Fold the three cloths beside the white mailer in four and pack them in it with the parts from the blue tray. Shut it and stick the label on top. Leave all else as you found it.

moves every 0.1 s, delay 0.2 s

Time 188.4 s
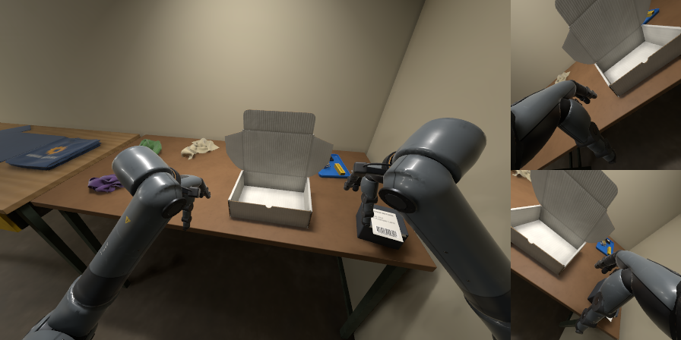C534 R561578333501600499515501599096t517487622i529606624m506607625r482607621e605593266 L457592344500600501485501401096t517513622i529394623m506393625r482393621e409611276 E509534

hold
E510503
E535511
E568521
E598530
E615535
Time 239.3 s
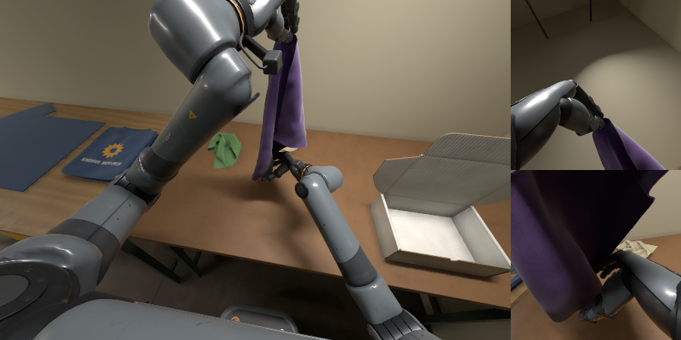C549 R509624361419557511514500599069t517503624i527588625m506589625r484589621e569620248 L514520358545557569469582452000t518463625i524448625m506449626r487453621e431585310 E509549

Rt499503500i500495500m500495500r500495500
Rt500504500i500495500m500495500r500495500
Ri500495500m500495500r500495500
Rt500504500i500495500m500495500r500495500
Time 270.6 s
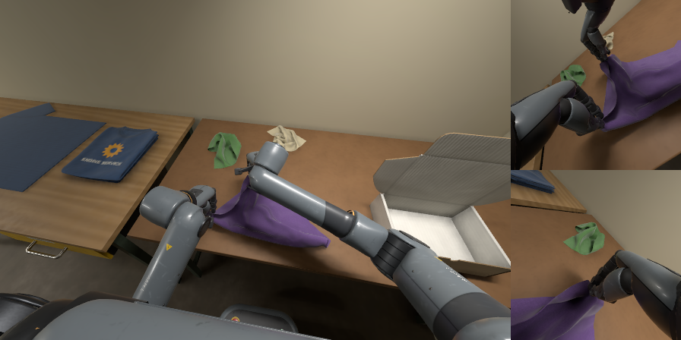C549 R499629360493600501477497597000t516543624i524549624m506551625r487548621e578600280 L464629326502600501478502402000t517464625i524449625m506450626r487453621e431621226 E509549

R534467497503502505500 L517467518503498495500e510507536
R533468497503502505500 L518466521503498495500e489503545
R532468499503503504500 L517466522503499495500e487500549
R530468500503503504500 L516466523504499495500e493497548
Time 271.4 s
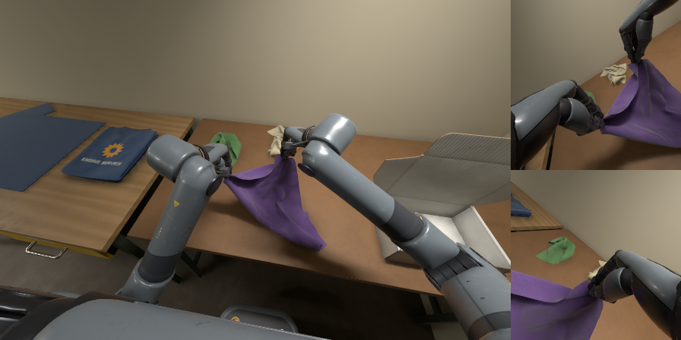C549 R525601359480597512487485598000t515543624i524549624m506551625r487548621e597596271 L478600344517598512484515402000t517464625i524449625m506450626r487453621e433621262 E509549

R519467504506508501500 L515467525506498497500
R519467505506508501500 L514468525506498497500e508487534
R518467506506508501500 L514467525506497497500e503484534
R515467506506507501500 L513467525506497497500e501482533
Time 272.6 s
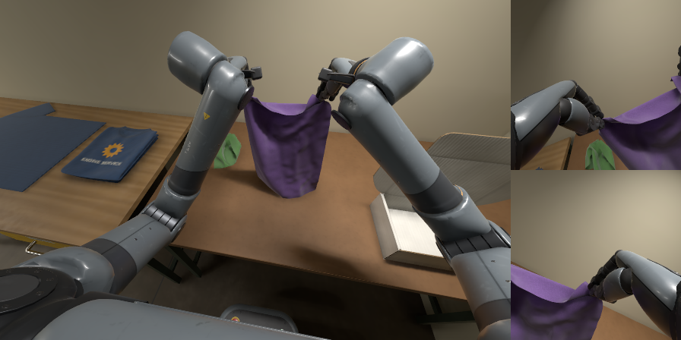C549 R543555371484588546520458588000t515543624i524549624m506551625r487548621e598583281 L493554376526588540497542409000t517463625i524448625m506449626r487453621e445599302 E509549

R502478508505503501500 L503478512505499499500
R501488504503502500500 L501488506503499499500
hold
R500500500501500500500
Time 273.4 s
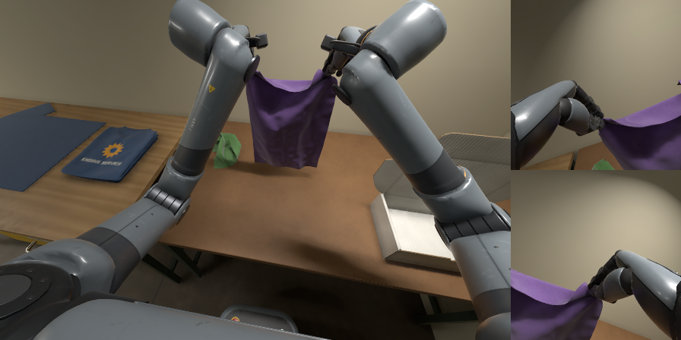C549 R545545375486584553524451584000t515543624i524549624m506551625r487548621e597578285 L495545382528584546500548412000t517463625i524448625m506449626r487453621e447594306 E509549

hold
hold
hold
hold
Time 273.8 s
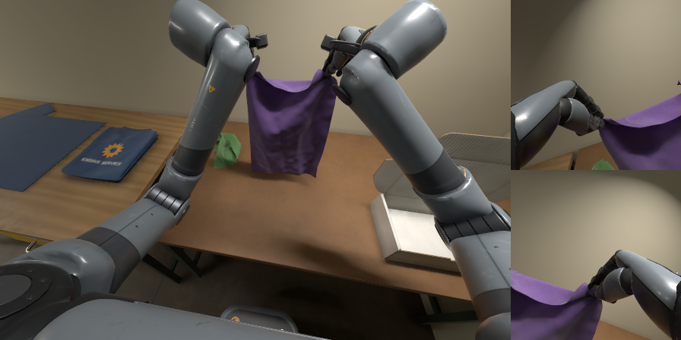C549 R545545375486584553524451584000t515543624i524549624m506551625r487548621e597578285 L495545382528584546500548412000t517463625i524448625m506449626r487453621e447594306 E509549

hold
hold
hold
hold
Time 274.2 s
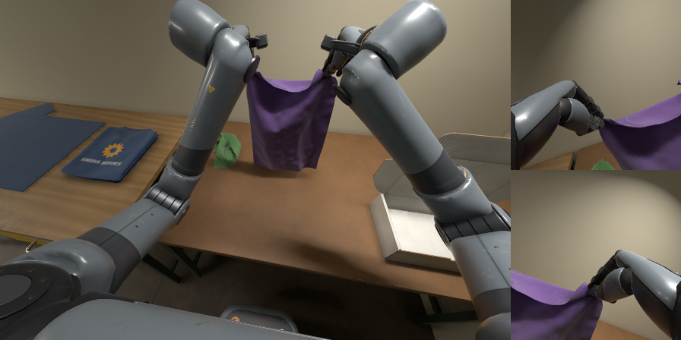C549 R545545375486584553524451584000t515543624i524549624m506551625r487548621e597578285 L495545382528584546500548412000t517463625i524448625m506449626r487453621e447594306 E509549

hold
hold
hold
hold
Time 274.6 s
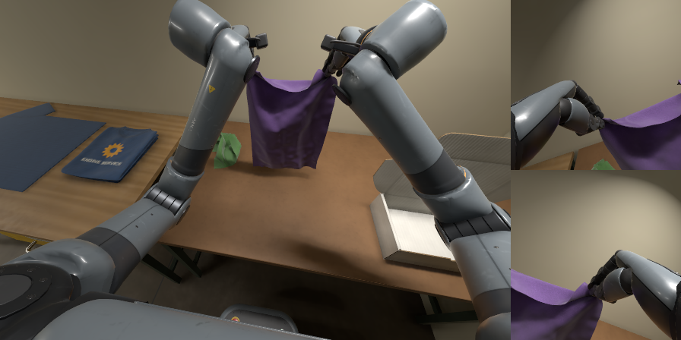C549 R545545375486584553524451584000t515543624i524549624m506551625r487548621e597578285 L495545382528584546500548412000t517463625i524448625m506449626r487453621e447594306 E509549

hold
hold
hold
hold
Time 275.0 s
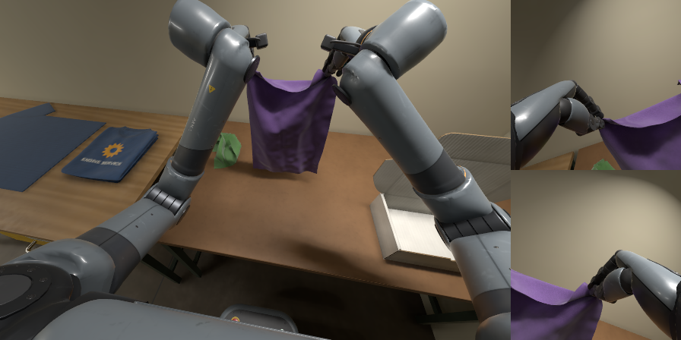C549 R545545375486584553524451584000t515543624i524549624m506551625r487548621e597578285 L495545382528584546500548412000t517463625i524448625m506449626r487453621e447594306 E509549

hold
hold
hold
hold
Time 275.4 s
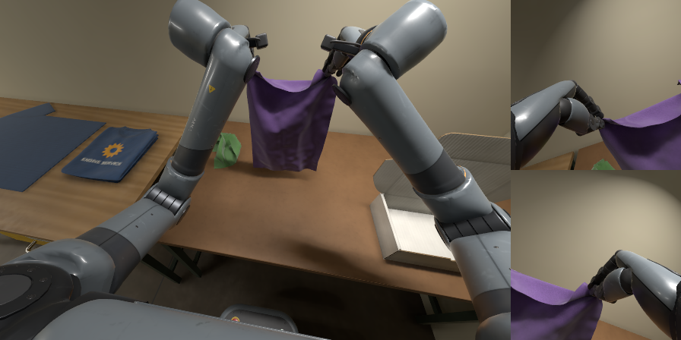C549 R545545375486584553524451584000t515543624i524549624m506551625r487548621e597578285 L495545382528584546500548412000t517463625i524448625m506449626r487453621e447594306 E509549

hold
hold
R499502507499500500500 L500500507
R498505514498500499500 L499500514500500501500
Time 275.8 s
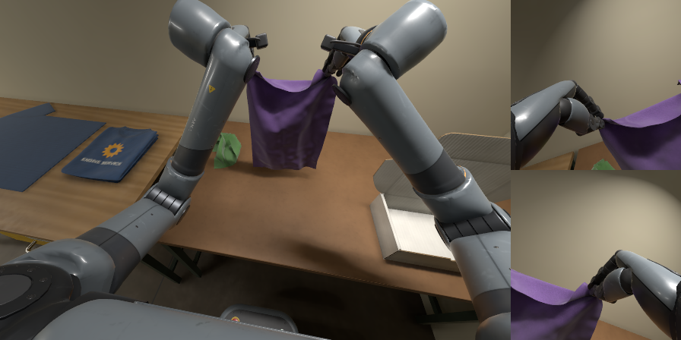C549 R545545375486584553524451584000t515543624i524549624m506551625r487548621e597578285 L495545382528584546500548412000t517463625i524448625m506449626r487453621e447594306 E509549

R497510520 L498500520499501502500
R496514522498499499500 L498500522498501502500
R497516517498499498500 L498499516499500502500
R498517509498500498500 L499501509499500502500
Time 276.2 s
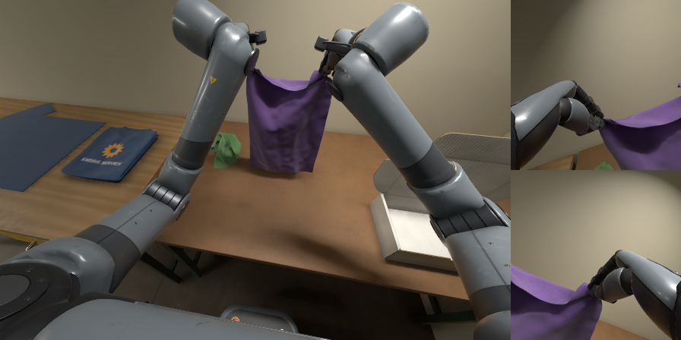C549 R544549382487585550523453585000t515543624i524549624m506551625r487548621e594577287 L494545389526585545498547412000t517463625i524448625m506449626r487453621e447590309 E509549

R499519499498500499500 L499509500498501501500
R499521493497499500500 L499517493497501501500
R498522490497499501500 L498521489497501500500
R498520488497499501500 L498520488497500500500
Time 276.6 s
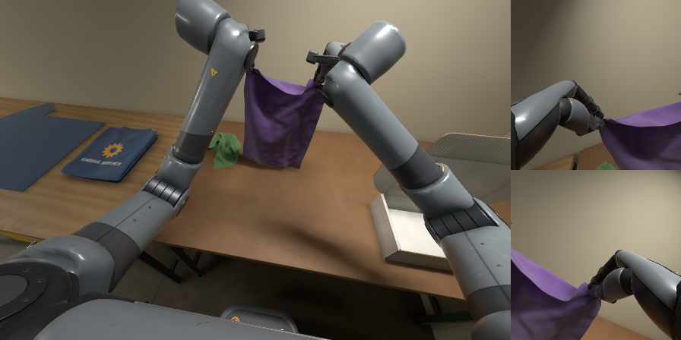C549 R543559383488588546521457588000t515543624i524549624m506551625r487548621e594580286 L493550390525588541496543410000t517463625i524448625m506449626r487453621e446591308 E509549

R498518486496499501500 L498518486496500501500
R498516484496499500500e506506491 L498517484496501501500
R498516483496500500500e506506490 L498516482497501500500
R498516482496500500500e505508489 L497515481497501500500
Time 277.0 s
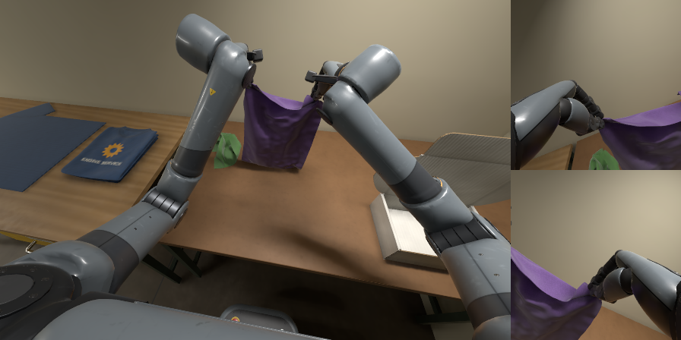C549 R542566377486590542521461590000t515543624i524549624m506551625r487548621e596585282 L493557384525590537496539408000t517463625i524449625m506449626r487453621e445597304 E509549

R497515481497499501500e504509489 L497514480496501501500
R497515480497499501500 L497515480496501501500
R497514479496499501500 L497514480496501501500
R497513479496499500500 L497514479496501501500
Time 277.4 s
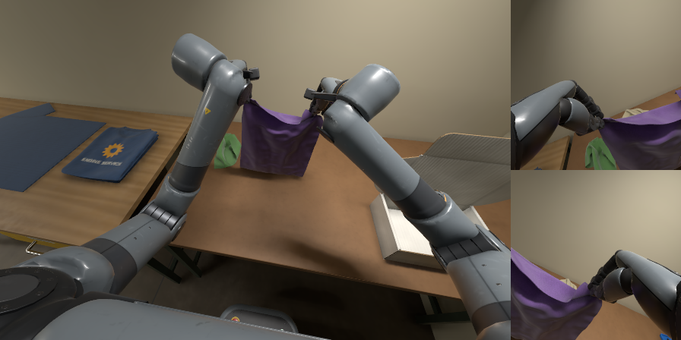C549 R541573369485591538521465592000t515543624i524549624m506551625r487548621e598589277 L491564376525591533494535406000t517463625i524449625m506449626r487453621e444602298 E509549

R497514479496499500500 L497514479496501500500
R497515480496499500500 L496514479496501500500
R497514480496499500500 L497513480496501501500
R497514480496500501500 L497514480496500501500
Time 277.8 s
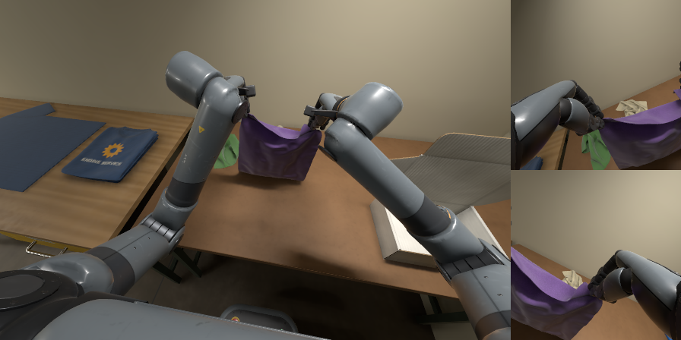C549 R540580359484593532519471594000t515543624i524549624m506551625r487548621e599593271 L490571366524593527492529405000t517463625i524449625m506449626r487453621e442607293 E509549

R497515481496500501500 L497515481496500501500e493509487
R497515481496499500500 L497515481497501501500
R497515481497499500500 L497514481497501500500
R497515481497499500500 L497514481496501500500
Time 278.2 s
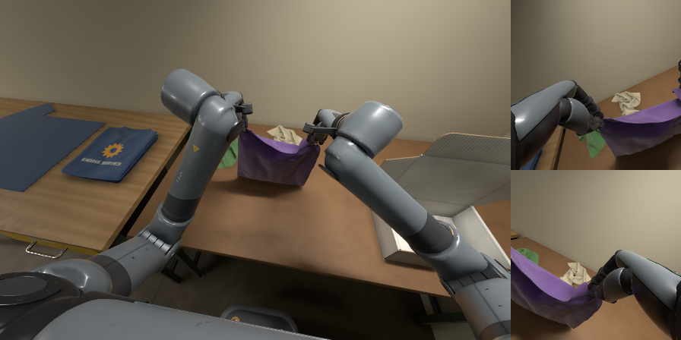C549 R538586350483595527519476595000t515543624i524549624m506551625r487548621e600596266 L489577357523595522492525403000t517463625i524449625m506449626r487453621e440611287 E509549

R497515481496499500500 L497514481496501501500
R497515481496499501500 L497514481496501501500
R497515481496499501500e505504486 L497515481496501501500
R497514481496499500500 L498514481496501500500
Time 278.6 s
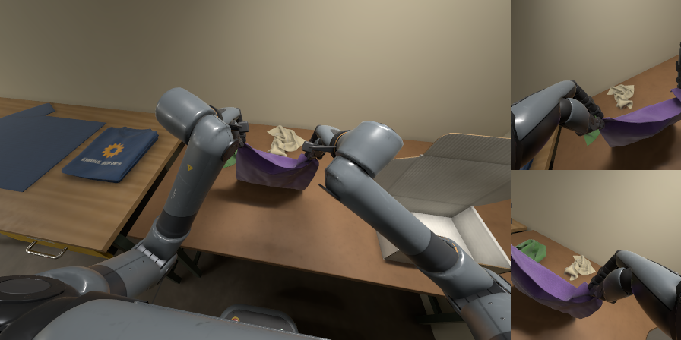C549 R537592343482596522518481597000t515543624i524549624m506551625r487548621e601599260 L488583350523596517490520402000t517463625i524449625m506449626r487453621e438615280 E509549

R497514481497499500500 L497514480496501500500
R497514481497500501500 L497514480496501501500
R497515481496500501500e487519481 L497514481497501501500e500507479
R497515481496499500500e459540474 L497514481497500500500e529512468
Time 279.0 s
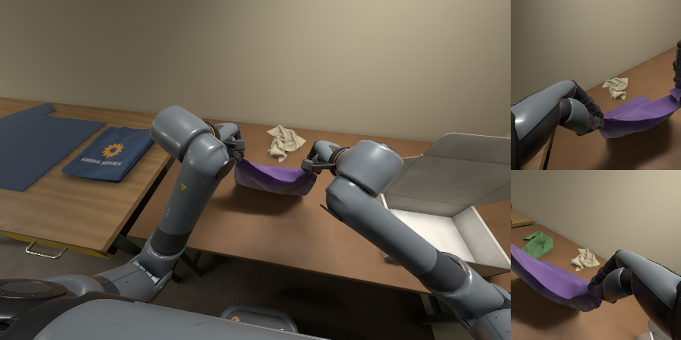C549 R536599333481597517517486598000t515543624i524549624m506551625r487548621e603601253 L486590340522597511489514402000t517463625i524449625m506449626r487453621e436619272 E509549

R497515481496499500500e437550468 L497514481496500500500e559512456
R498515480496499500500e428543465 L498513481496501501500e567505455
R498515480496500500500e426531463 L499508488e543499471
R498514481497500500500e432519465 Le516499491
